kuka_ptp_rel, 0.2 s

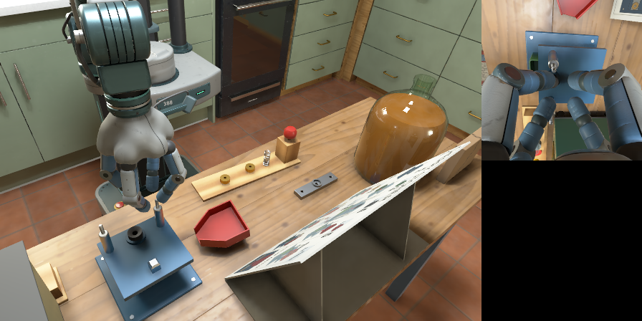R joints 67 -55 24 87 1 64 28, 543 -253 932, 9 -3 -100, 74 -67 8, 28, tips 0 -24 157, 23 0 158, 0 23 158, -24 0 157. Torso joints 517. Base. Camera 931 -387 1354, -57 49 -66, 62 78 5

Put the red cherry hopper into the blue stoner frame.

PTP_REL {A1 0.81, A2 -8.29, A3 -5.83, A4 10.00, A5 1.50, A6 -10.85, A7 -0.62}
GRIP(73.2)
SET_thumb({thumb_x 0.0, thumb_y -21.6, thumb_z -0.6})
SET_index({index_x 23.6, index_y 0.0, index_z -0.2})
SET_middle({middle_x 0.0, middle_y 23.6, middle_z -0.2})
SET_ring({ring_x -23.7, ring_y 0.0, ring_z -0.3})
